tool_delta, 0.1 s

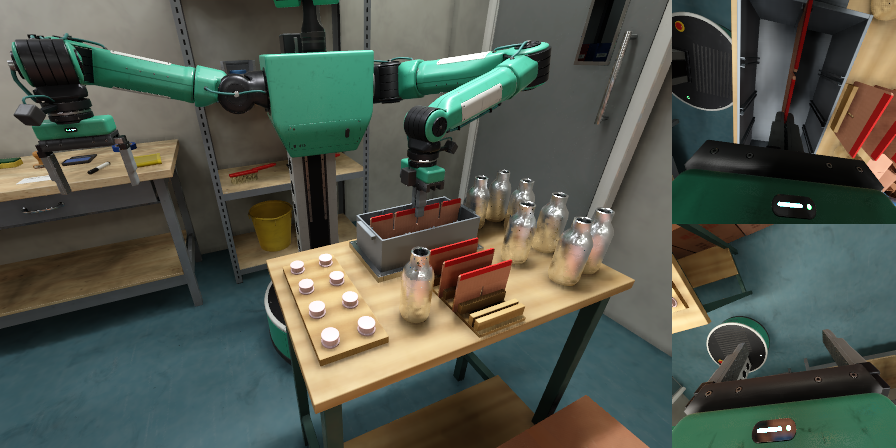R -469 209 584, 0 100 0, -96 0 -28, 110. L 189 353 703, 1 100 0, 36 -1 -93, 2. Base. Camera 466, -2 48 88, 100 4 0

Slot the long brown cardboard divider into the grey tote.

R500500500500500500500 L500500524500500500498 B500500500
